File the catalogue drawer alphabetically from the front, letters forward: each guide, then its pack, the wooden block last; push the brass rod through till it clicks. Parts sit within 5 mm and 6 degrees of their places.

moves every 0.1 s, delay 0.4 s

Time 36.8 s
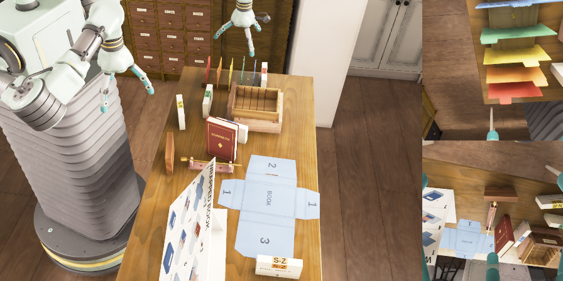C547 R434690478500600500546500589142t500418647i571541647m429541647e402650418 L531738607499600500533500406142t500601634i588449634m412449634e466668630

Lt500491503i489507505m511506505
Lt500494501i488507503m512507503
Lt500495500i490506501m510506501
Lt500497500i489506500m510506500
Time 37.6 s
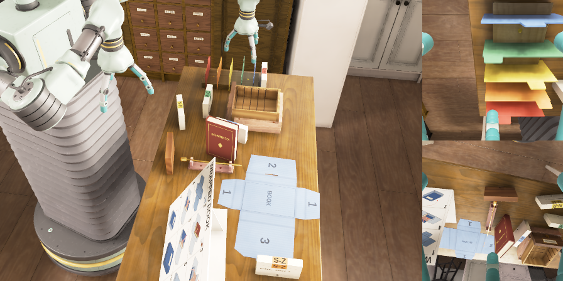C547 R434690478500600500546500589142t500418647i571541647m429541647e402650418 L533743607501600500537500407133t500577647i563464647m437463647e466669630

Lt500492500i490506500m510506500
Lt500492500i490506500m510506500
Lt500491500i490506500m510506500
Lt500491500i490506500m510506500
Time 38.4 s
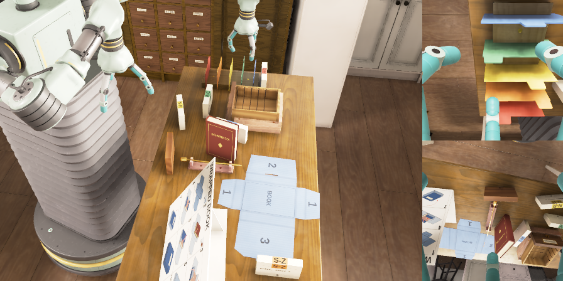C547 R434690478500600500546500589142t500418647i571541647m429541647e402650418 L533743607501600500537500407081t500556647i539478647m461478647e466669630

Lt500488500i495503500m505503500
Lt500487500i496502500m504502500
Lt500487500
Lt500494498i491505497m510506497
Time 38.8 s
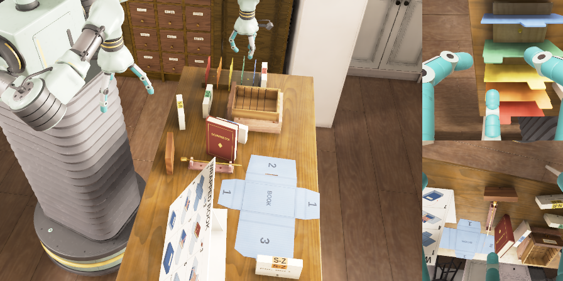C547 R434690478500600500546500589142t500418647i571541647m429541647e402650418 L533743607501600500537500407053t500543647i526485647m474485647e466669630

Lt500497500i499500500m501501500
Lt500498500
Li504498501
hold
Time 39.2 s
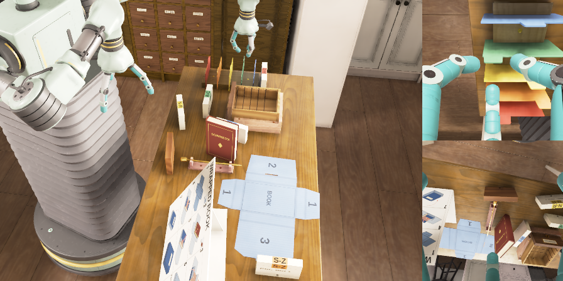C547 R434690478500600500546500589142t500418647i571541647m429541647e402650418 L533743607501600500537500407034t500527647i521488647m479488647e466669630

hold
hold
hold
L497496499
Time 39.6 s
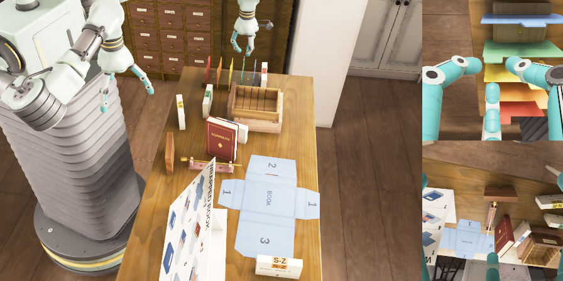C547 R434690478500600500546500589142t500418647i571541647m429541647e402650418 L533743607501600500537500407032t500524647i521488647m480488647e466669630

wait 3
L499506499
L499515499500499500500
L499521499
L499521500
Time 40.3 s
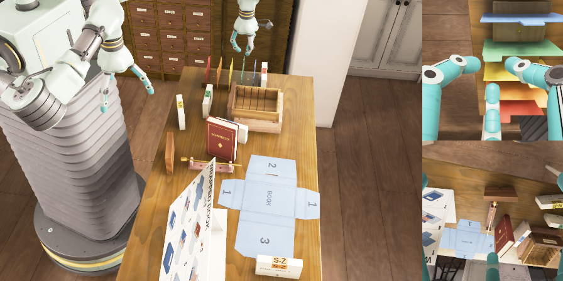C547 R434690478500600500546500589142t500418647i571541647m429541647e402650418 L532742607501600500537500407032t500524647i521488647m480488647e466669630

L499516500
L498512500
L498506499
hold
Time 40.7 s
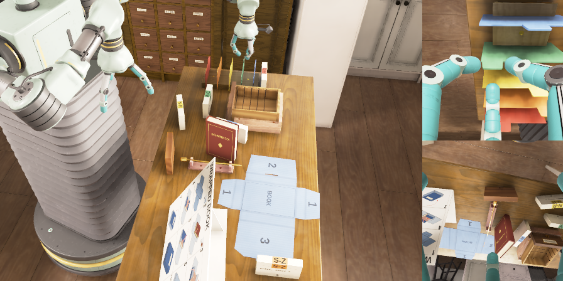C547 R434690478500600500546500589142t500418647i571541647m429541647e402650418 L533749607500600500537500407032t500524647i521488647m480488647e467672629

hold
Lt500496500i496502500m504502500
Lt500495500m505503500
Lt500495500i496503500m505503500
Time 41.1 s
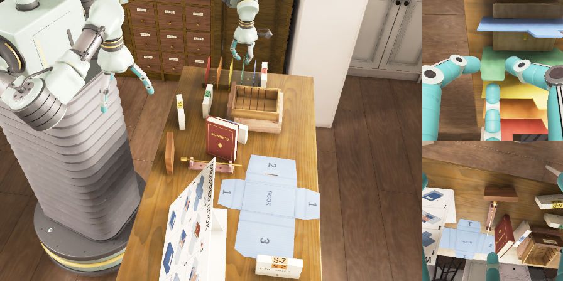C547 R434690478500600500546500589142t500418647i571541647m429541647e402650418 L533752607501600500537500407032t500524647i521488647m480488647e467674628

Lt500495500i495503500m505503500
Lt500495500m505503500
Lt500495500i495503500m505503500
Lt500495500i495503500m505503500
Lt500495500i495503500m505503500
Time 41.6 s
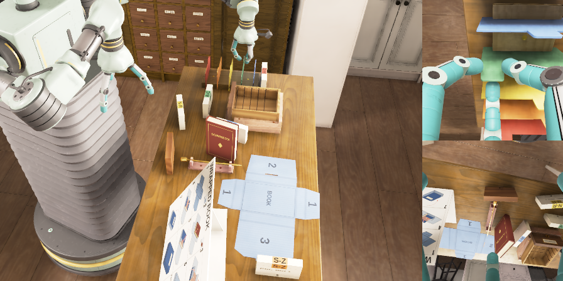C547 R434690478500600500546500589142t500418647i571541647m429541647e402650418 L533752607501600500537500407022t500519647i517490647m484491647e467674628

Lt500495500i495503500m505503500
Lt500495500i495503499m502501499
Lt500501500i494503500
Lt500497498i496502498m506504497
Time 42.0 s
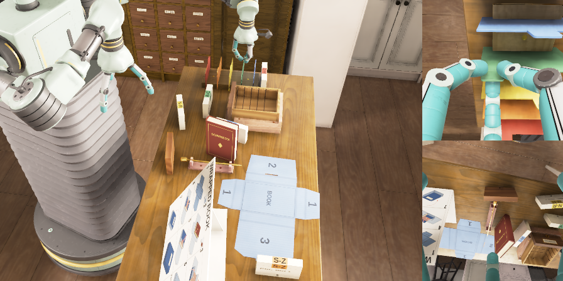C547 R434690478500600500546500589142t500418647i571541647m429541647e402650418 L533752607501600500537500407009t500513647i511494647m490494647e467674628

Lt500493496i492504495m513508493
Lt500488494i487506491m518510490
Lt500487493i486506490m518510488
Lt500488494
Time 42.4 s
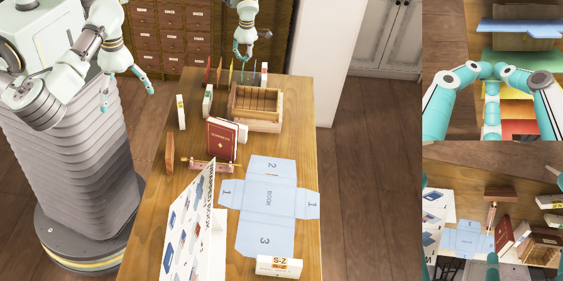C547 R434690478500600500546500589142t500418647i571541647m429541647e402650418 L533752607501600500537500407004t500510647i507497648m490495648e467674628

Lt500489494m517510489
Li486505492
Lm516511489
hold
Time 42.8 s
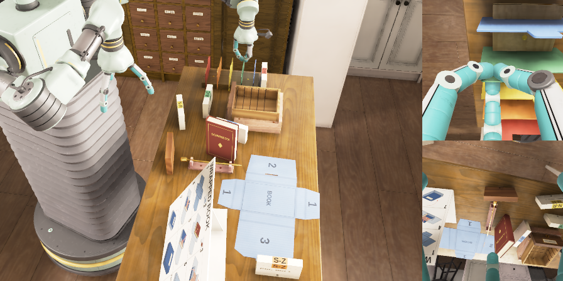C547 R434690478500600500546500589142t500418647i571541647m429541647e402650418 L533752607501600500537500407000t500508646i507498646m492495647e467674628

L498497500
L498490500
L498480500
L498465499
L498453500
L498442500e498474500
L498438500i486504492m516512489e500472497
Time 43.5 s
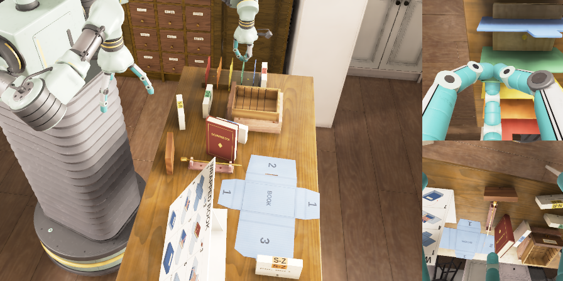C547 R434690478500600500546500589142t500418647i571541647m429541647e402650418 L533751607501600500537500407000t500508646i507498646m492495647e467673629

L498443499
L498454499
L499472500
L499486500
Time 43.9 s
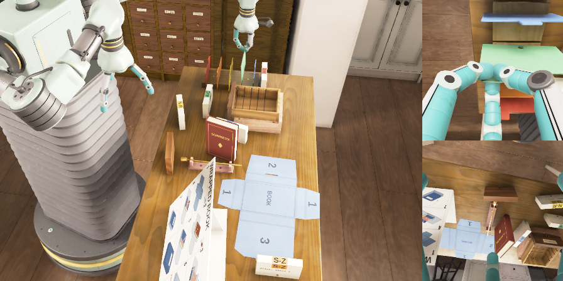C547 R434690478500600500546500589142t500418647i571541647m429541647e402650418 L533735607501600500538500407000t500508646i507498646m492495647e465664630

hold
Li486503492
hold
hold
